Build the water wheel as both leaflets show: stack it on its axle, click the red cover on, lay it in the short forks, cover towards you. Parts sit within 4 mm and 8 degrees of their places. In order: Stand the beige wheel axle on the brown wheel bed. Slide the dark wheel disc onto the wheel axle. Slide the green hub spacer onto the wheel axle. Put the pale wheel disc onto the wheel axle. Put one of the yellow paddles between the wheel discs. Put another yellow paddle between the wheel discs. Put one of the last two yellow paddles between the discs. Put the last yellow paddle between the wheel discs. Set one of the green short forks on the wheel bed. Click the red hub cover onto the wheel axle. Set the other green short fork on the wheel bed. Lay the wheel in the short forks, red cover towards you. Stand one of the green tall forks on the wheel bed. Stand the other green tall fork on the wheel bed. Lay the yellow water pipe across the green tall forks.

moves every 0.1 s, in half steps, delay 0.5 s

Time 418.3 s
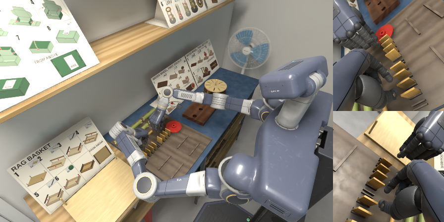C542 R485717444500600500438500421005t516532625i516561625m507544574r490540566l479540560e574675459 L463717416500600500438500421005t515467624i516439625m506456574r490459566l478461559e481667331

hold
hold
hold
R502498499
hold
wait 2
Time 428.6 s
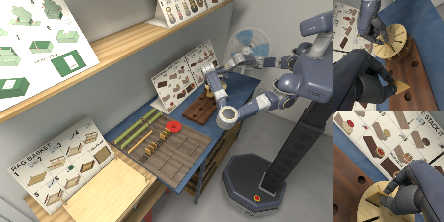C542 R588702547495600502408495539000t515539625i516555626m507544568r490541561l478540555e675681578 L570688506500600500461500408000t516460625i516444626m507456569r490459561l479460555e570660411

R504504503500502500500
R506508504
R505508502
R503506501
R502506499
hold
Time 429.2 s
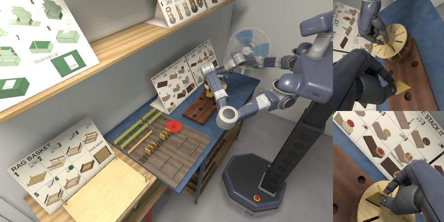C542 R588703547495600502408495540000t515539625i516555626m507544568r490541561l478540555e676680579 L570688506500600500461500408000t515460624i516444626m507456569r490459561l479460555e570660411

hold
hold
hold
R504500500
hold
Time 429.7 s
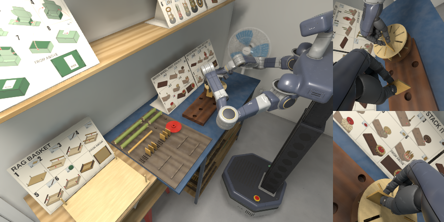C542 R589705548495600503409495540000t515539625i516555626m507544568r490541561l478540555e677682578 L570688506500600500461500408000t515460624i516444626m507456569r490459561l479460555e570660411

R503500501
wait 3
R504508500
R504518498
R502526499
R502530499
R504528498
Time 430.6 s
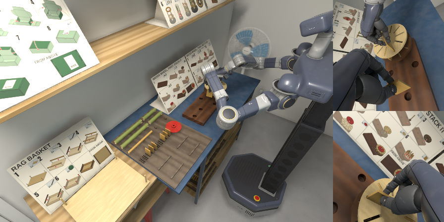C542 R589705548495600503409495540000t515539625i516555626m507544568r490541561l478540555e677682578 L570688506500600500461500408000t515460624i516444626m507456569r490459561l479460555e570660411

R502520499
R502510499
R502502499
hold
hold
